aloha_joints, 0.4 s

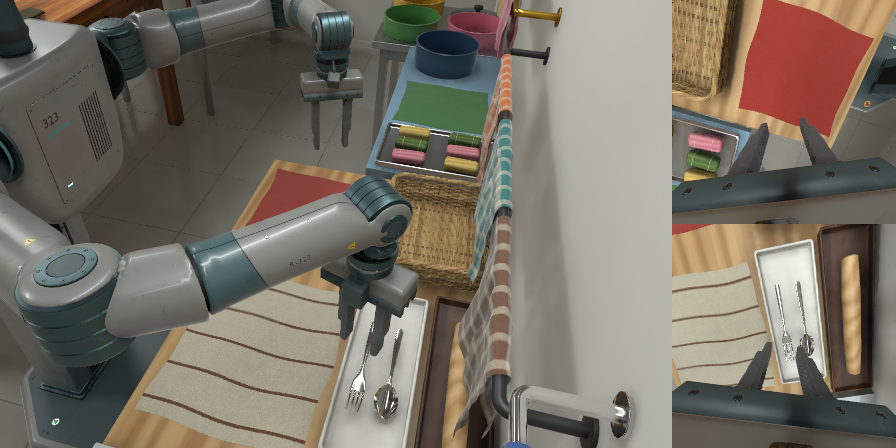R joints 99 30 -95 75 98 -91 -26, 720 -210 947, 0 0 -100, 95 -32 0, 43. L joints 92 56 -80 116 95 -100 -4, 537 303 955, 1 0 -100, -90 -43 -1, 55. Torso joints 624. Base. Camera 779 -694 1616, -16 73 -67, 97 24 3
[1.599, 0.970, -1.389, 2.017, 1.663, -1.741, -0.076, 0.43, 1.729, 0.521, -1.666, 1.307, 1.707, -1.592, -0.459, 0.34, 0.624, 0.000, 0.000, 0.000]

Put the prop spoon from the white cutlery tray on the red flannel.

[1.557, 1.191, -1.357, 2.175, 1.678, -1.732, -0.446, 0.36, 1.654, 0.413, -1.664, 1.118, 1.656, -1.546, -0.765, 0.27, 0.624, 0.000, 0.000, 0.000]
